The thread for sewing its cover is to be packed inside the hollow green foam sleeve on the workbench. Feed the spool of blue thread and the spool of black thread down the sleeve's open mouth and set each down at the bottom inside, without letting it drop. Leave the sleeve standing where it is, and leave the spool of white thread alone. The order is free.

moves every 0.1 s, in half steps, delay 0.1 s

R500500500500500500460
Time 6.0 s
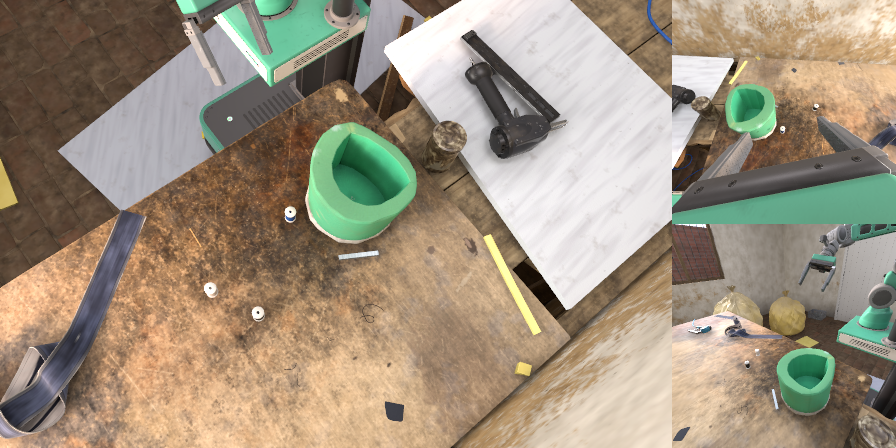C570 R475722404539573444435479427110e491663514

R502516496500500500460
R506538488500498500460
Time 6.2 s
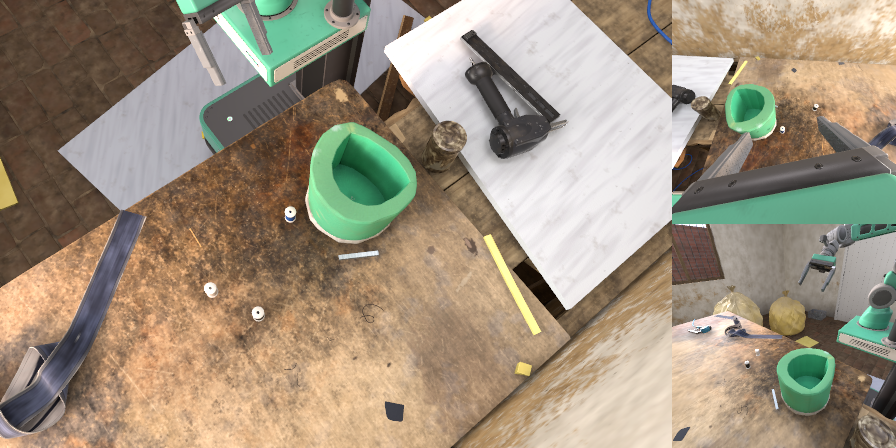C570 R475723404539573444435479427110e491663514

R510564477
R514586469501500502460
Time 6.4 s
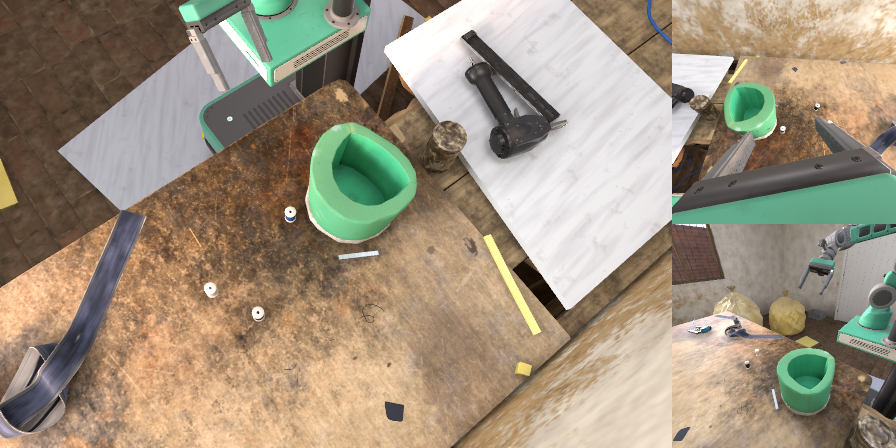C570 R476729402540573445436480426093e489662513

R517600467502502503460
R517604467502504503464
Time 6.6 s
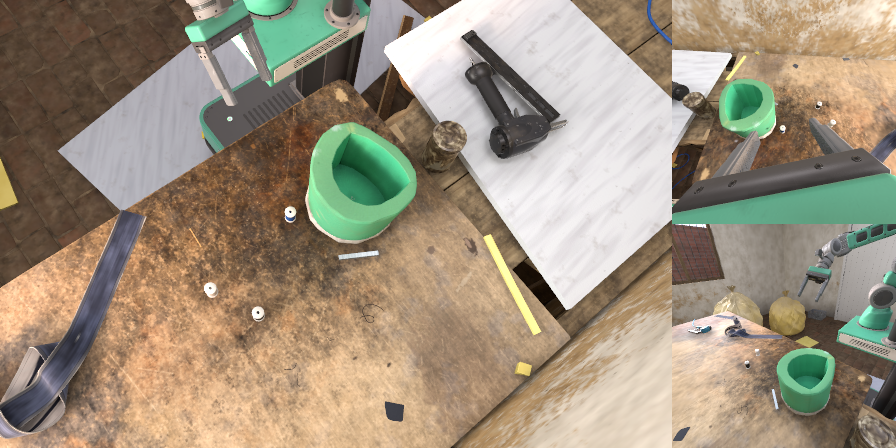C570 R479742397539574446435480426071e486662511

R516608465502504503500
R516606465505504504500
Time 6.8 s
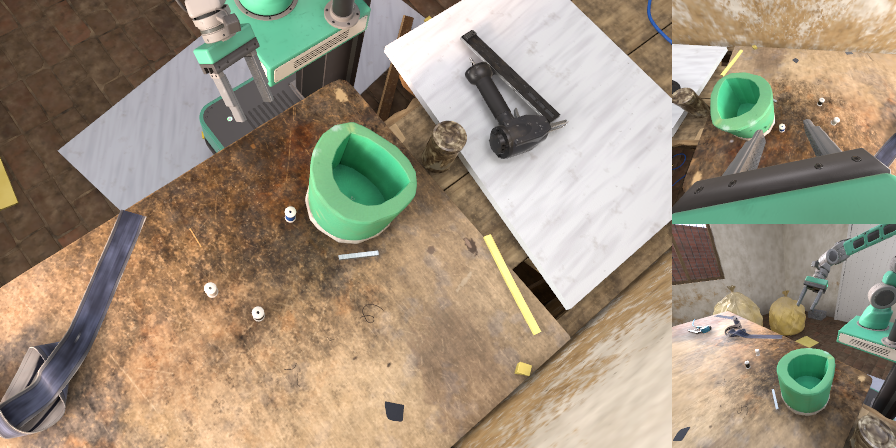C570 R480751394538575446435480427057e482662506

R517608467514506505500
R519610465519506505500
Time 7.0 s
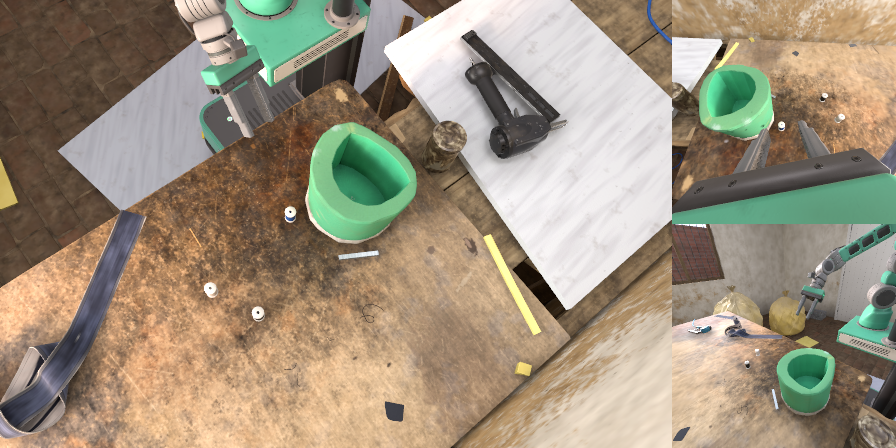C570 R482762391536578449434483427048e478662499

R519608465522504506500
R518608468524504505500
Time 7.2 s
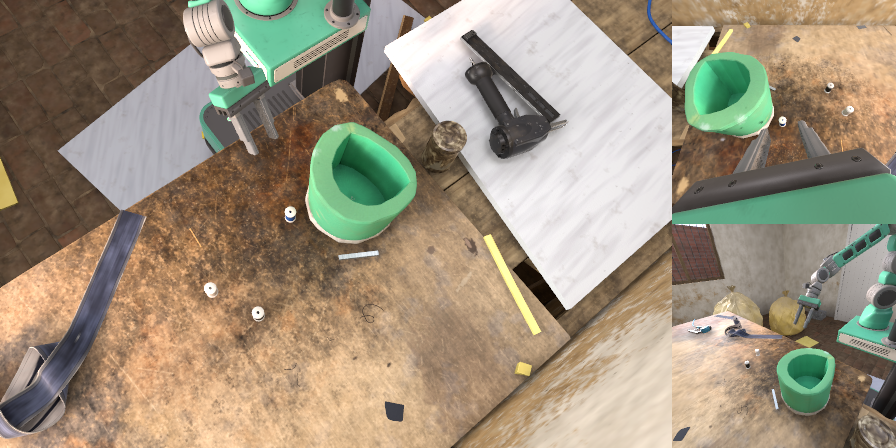C570 R484774387534583455433488426048e475663489

R521606469524504505500
R523604467522504506500
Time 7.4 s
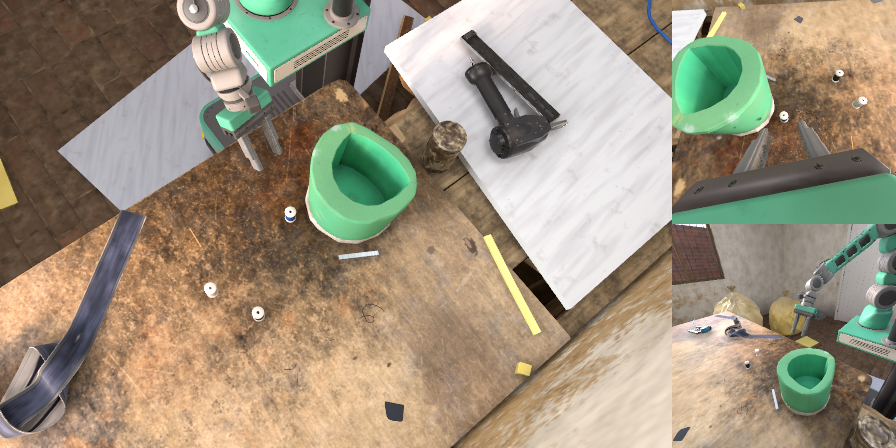C570 R487788383532588465433495426048e473666478

R523598467519502505500
R522590470514500505500
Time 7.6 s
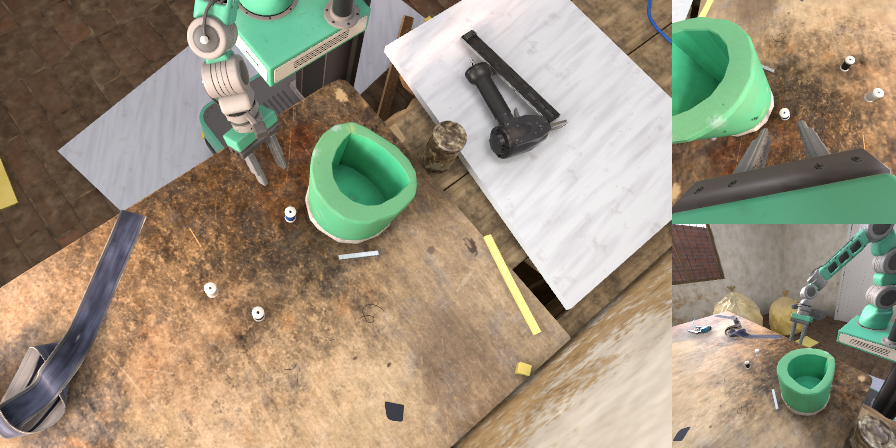C570 R489796381531590470432498426048e472671467

R521574474507500502500
R519558478503498500500
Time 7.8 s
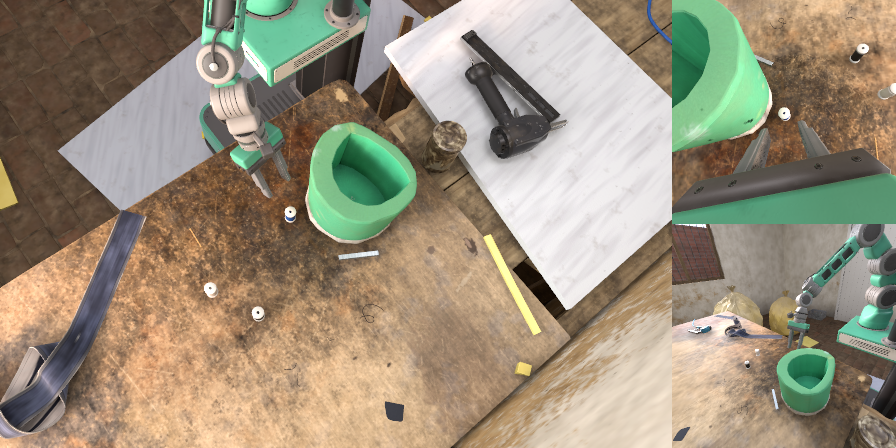C570 R491804378530591473433500426048e472675460

R513534485
hold
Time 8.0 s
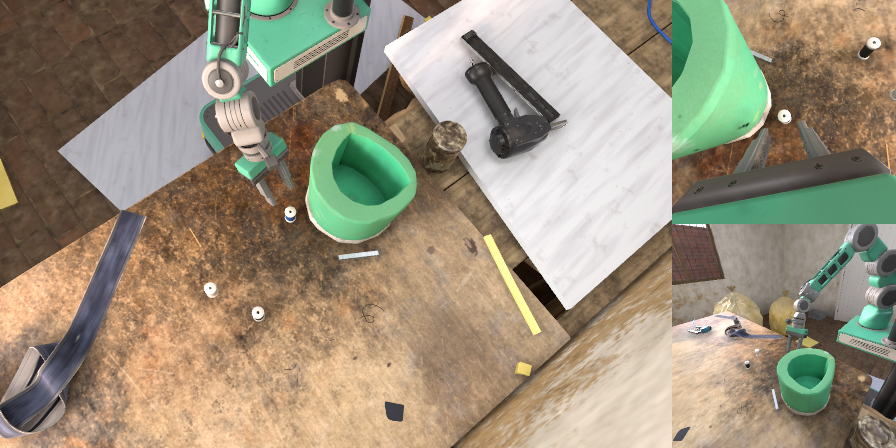C570 R492808376531592474434501425048e473678456

R502502499
R500500500498500501500
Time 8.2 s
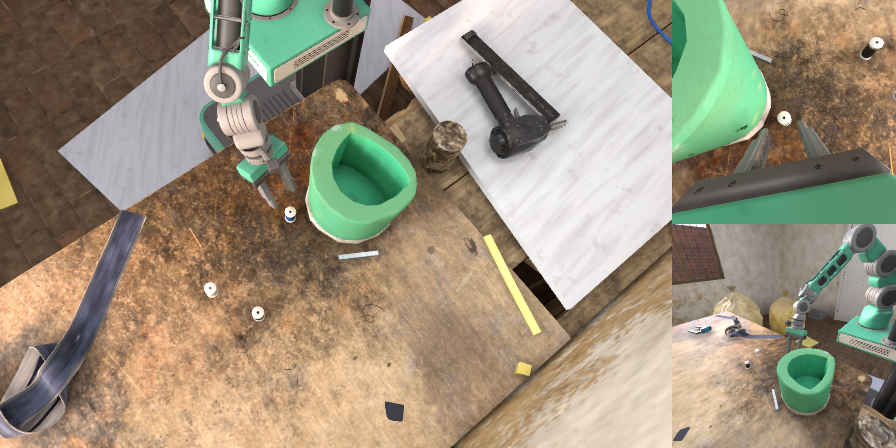C570 R493808376531591473433500425048e473678456

hold
hold
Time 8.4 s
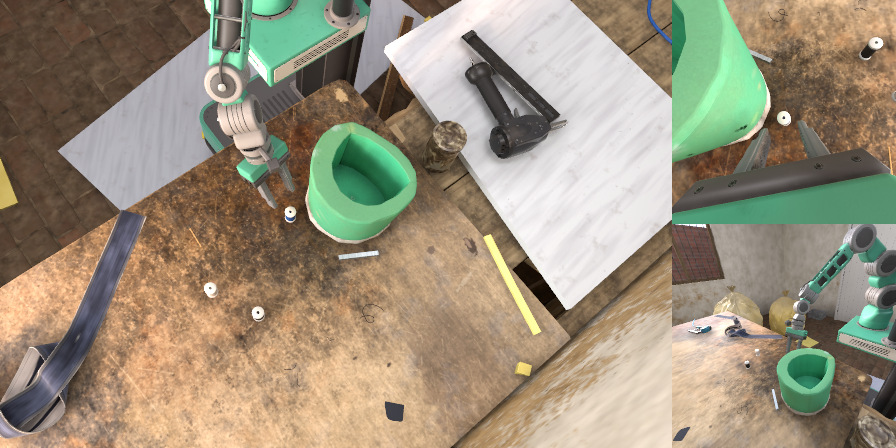C570 R493809376530591473433500425048e473678456

R505510494
R515528483
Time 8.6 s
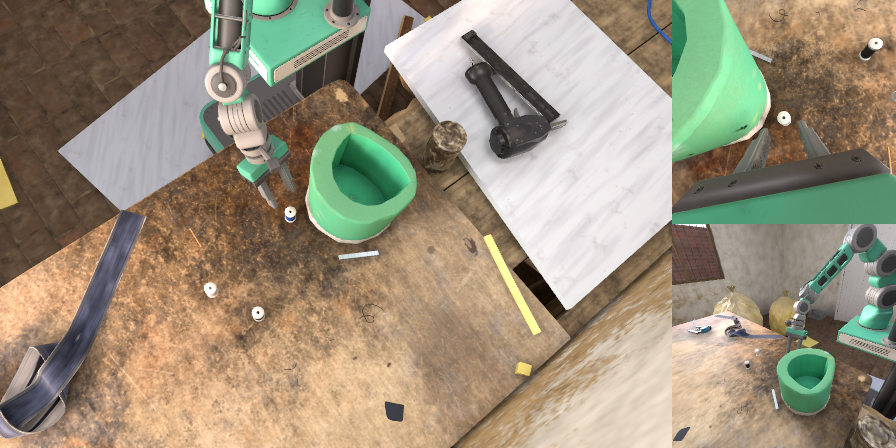C570 R493809375530591473433500425048e473678455

R520542477
R521550479
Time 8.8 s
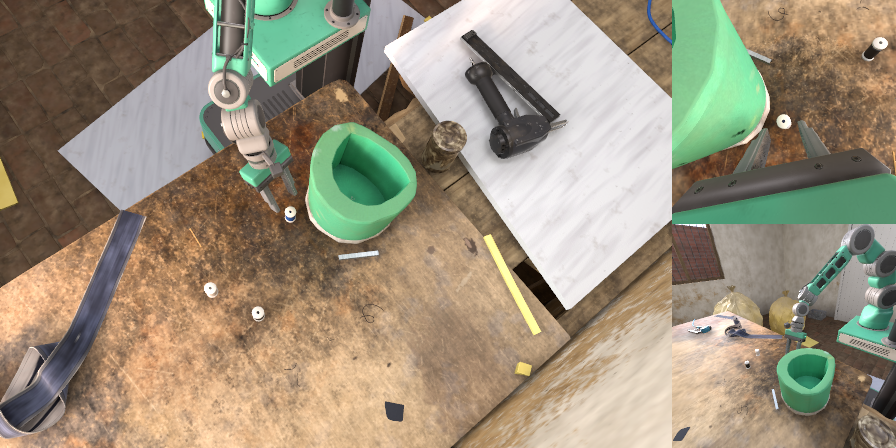C570 R495814373530592473434500425048e474682452

R518546484
R515540486500500500475
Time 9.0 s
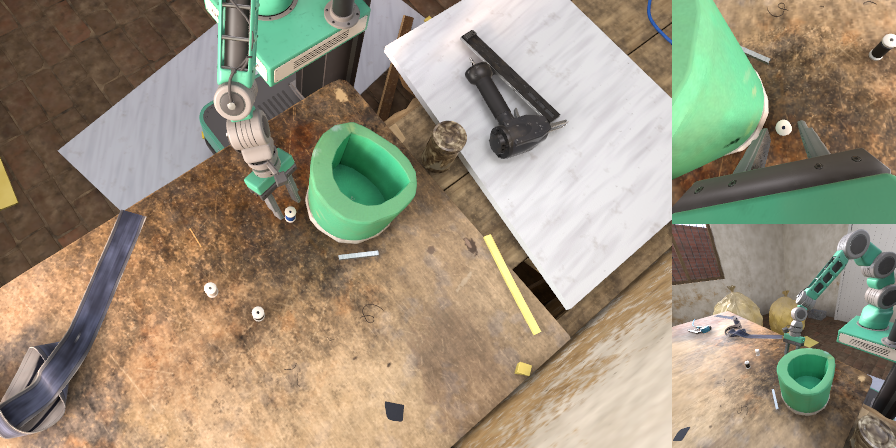C570 R497819371530592473434500425048e475685448

R508528491
R505514496
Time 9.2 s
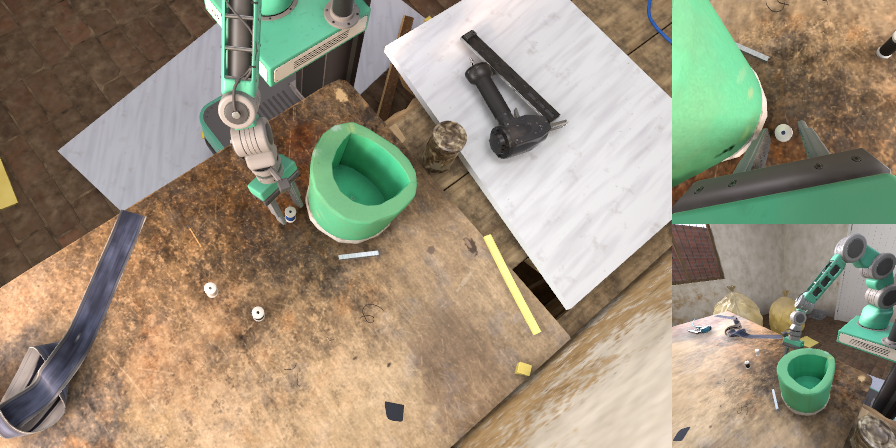C570 R498823370530592474434500425048e475688445

R502504499
hold
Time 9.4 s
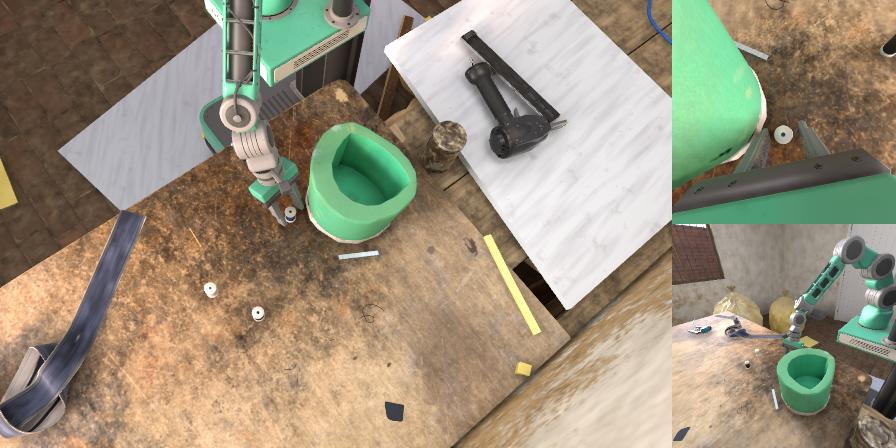C570 R499823370530592473434500425042e475688445

hold
hold
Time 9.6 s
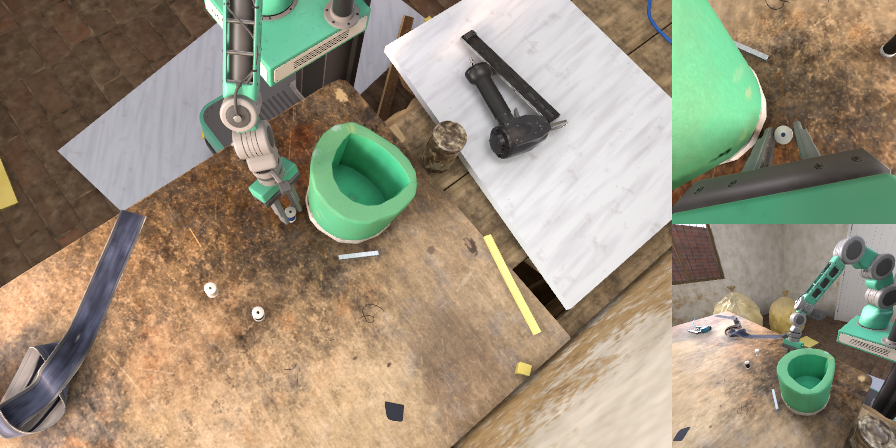C570 R498823370530592473434500425027e475688445

hold
hold
R500474500500500500495
